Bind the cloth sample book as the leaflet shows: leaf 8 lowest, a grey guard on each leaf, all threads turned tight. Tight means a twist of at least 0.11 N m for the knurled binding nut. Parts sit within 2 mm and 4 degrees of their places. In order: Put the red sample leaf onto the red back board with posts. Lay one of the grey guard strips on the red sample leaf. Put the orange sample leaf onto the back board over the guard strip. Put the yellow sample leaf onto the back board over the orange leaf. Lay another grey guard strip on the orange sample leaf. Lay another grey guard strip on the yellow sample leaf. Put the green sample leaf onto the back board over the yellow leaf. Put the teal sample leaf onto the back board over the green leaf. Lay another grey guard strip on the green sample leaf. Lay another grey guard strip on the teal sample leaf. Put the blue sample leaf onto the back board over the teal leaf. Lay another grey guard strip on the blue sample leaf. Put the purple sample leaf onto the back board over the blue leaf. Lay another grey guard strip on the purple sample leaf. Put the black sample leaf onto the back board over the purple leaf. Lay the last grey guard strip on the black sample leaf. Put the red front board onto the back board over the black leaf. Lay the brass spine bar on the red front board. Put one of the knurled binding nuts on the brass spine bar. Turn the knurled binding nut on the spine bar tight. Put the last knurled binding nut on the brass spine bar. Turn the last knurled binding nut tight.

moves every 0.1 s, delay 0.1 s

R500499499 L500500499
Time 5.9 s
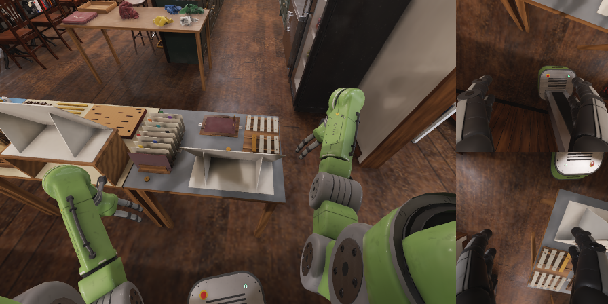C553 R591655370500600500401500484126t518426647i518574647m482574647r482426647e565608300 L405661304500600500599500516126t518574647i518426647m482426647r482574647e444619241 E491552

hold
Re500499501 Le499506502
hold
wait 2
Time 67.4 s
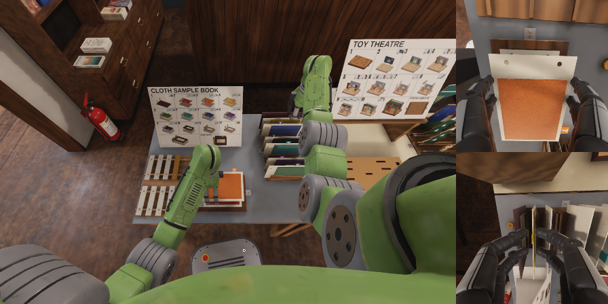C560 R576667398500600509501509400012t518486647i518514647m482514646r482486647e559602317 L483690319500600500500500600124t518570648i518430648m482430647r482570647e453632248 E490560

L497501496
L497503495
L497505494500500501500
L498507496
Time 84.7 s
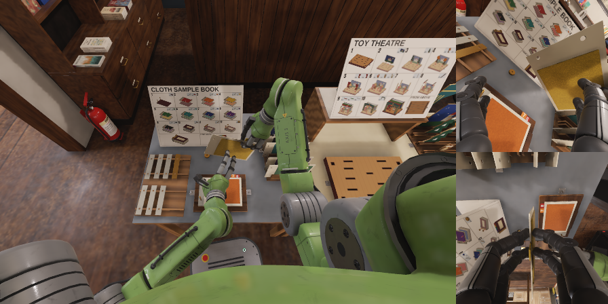C560 R518651348467594500500500400000t518492646i518508646m482508646r482492646e545614275 L489666331496537593568433530126t518581642i518419642m482419642r482581642e433635224 E490560

L511489506522498477500
L511489506521498478500
L508491505518498481500
L506493503513499486500
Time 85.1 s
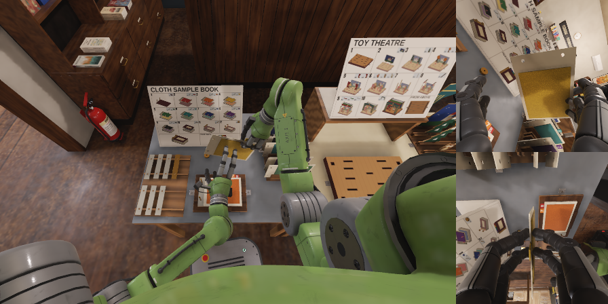C560 R518651348466594499500499400000t518492646i518508646m482508646r482492646e544614275 L493661334500509600543410508126t518581642i518419642m482419642r482581642e435639226 E490560

L503496501507500492500
hold
L500499499501500500500
hold
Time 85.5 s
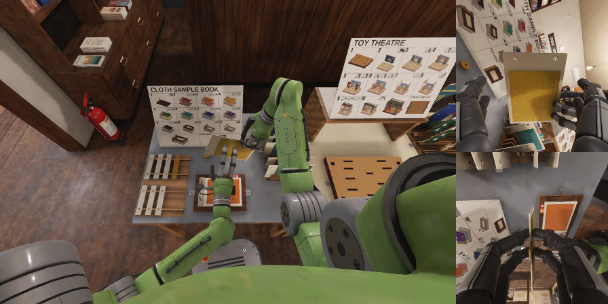C560 R518651348466594499501499400000t518492646i518508646m482508646r482492646e544614275 L494660335500500600534406500126t518581642i518419642m482419642r482581642e435640227 E490560

hold
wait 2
R500500500
hold
hold
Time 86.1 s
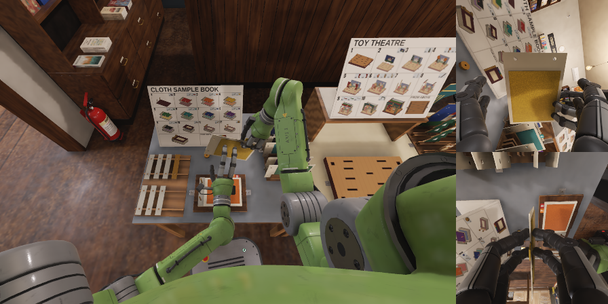C560 R518651348466594499501499400000t518492646i518508646m482508646r482492646e544614275 L494660335500500600534406500126t518581642i518419642m482419642r482581642e436640227 E490560

hold
L500498504499499500500
L500497511498499500500
L500496519497499500500
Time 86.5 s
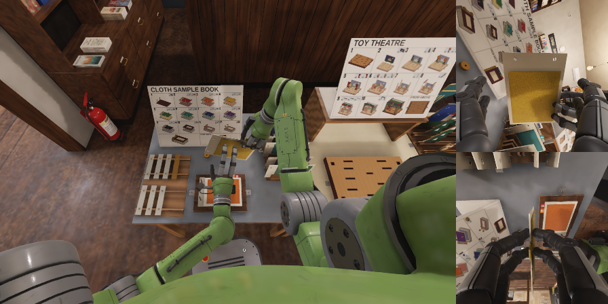C560 R518651348466594499501499400000t518492646i518508646m482508646r482492646e544614275 L494659337499501600534406501126t518581642i518419642m482419642r482581642e437640227 E490560

L500496522497499499500
L500495520497499499500
L500497515497499500500
R500499499 L500497508498500500500
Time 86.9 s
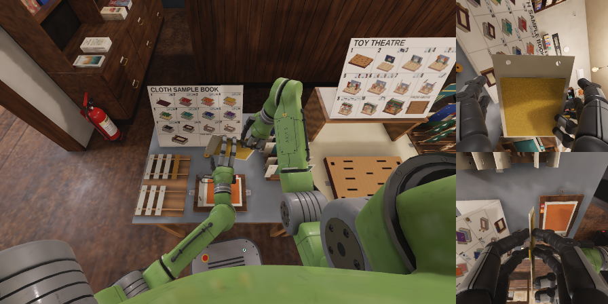C560 R518651348466594499501499400000t518492646i518508646m482508646r482492646e544614275 L494658346498505600534406506126t518581642i518419642m482419642r482581642e442640230 E490560

hold
hold
hold
Lt500497502i500502501m500503501r500498501
Lt500491504i500507504m500508504r500492504
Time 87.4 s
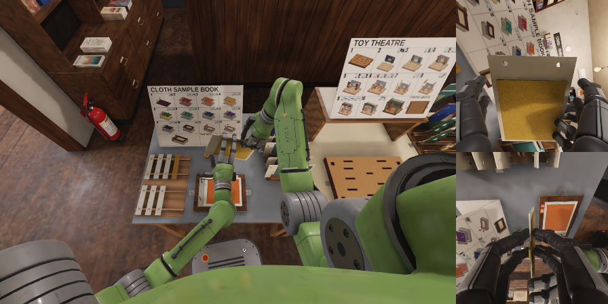C560 R518651348466594499501499400000t518492646i518508646m482508646r482492646e544614275 L494658346498506600534406507126t518581642i518419642m482419642r482581642e442640230 E490560

Lt500488504i500511504m500511504r500489504
Li500511503m500510503r500490503
Lm500507501r500493501
Lt500503500i500509503m500509503r500492503
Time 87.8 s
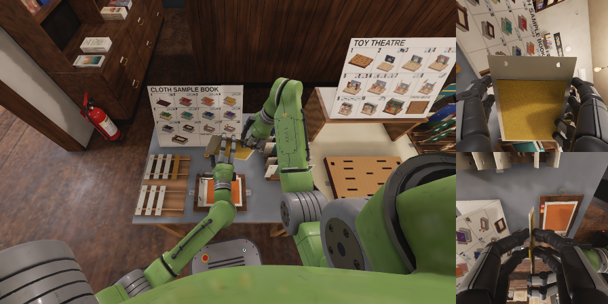C560 R518651348466594499501499400000t518492646i518508646m482508646r482492646e544614275 L494658346498506600534406507126t518571646i518428646m482428646r482571646e442640230 E490560

Lt500492503i500525506m500526506r500475506
Lt500479505i500542505m500542505r500458505
Lt500476505i500541504m500542504r500454504
Lr500453504
Li500539504m500540504r500454504
Lt500478504i500538504m500539504r500455504
